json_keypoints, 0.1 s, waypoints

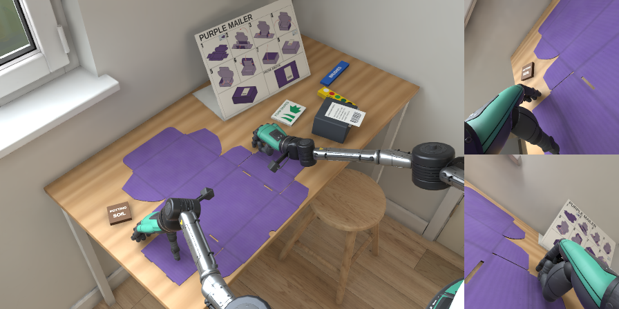R 781 -295 9, 52 -7 -85, 84 -11 53, 0, tips 21 44 80, 17 49 125, 6 44 75, -10 40 66, -22 39 59. L 721 157 20, -12 18 -98, -99 -4 12, 96, tips 15 12 123, 21 -106 124, 4 -106 125, -12 -107 122, -28 -104 102. Base. Camera 176 485 1014, 46 -51 -73, -74 -67 0
{"right": {"points": [718.1, -287.0, 111.4, 772.2, -294.1, 4.0, 789.0, -296.3, 14.5], "thumb": [21.0, 43.9, 80.3], "index": [16.9, 49.4, 124.9], "middle": [6.0, 43.6, 74.5], "ring": [-9.8, 40.2, 66.1], "little": [-21.9, 38.6, 59.5]}, "left": {"points": [736.0, 136.1, 137.0, 663.5, 155.1, 26.8, 778.6, 159.7, 12.9], "thumb": [15.1, 12.0, 123.1], "index": [20.9, -105.8, 124.2], "middle": [3.5, -105.7, 125.4], "ring": [-12.5, -106.9, 121.5], "little": [-28.1, -104.4, 102.2]}, "base": [0.0, 0.0, 0.000]}

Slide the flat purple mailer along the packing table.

{"right": {"points": [712.5, -288.0, 107.7, 765.9, -295.2, 0.0, 782.8, -297.4, 10.4], "thumb": [21.0, 43.9, 80.2], "index": [17.4, 47.4, 124.4], "middle": [6.0, 43.9, 74.7], "ring": [-9.8, 40.2, 66.0], "little": [-21.8, 38.6, 59.4]}, "left": {"points": [729.9, 137.0, 133.3, 655.4, 155.7, 24.3, 770.2, 160.5, 8.5], "index": [21.1, -105.7, 124.2], "middle": [4.5, -107.2, 125.7]}, "base": [0.3, 0.0, 0.000]}
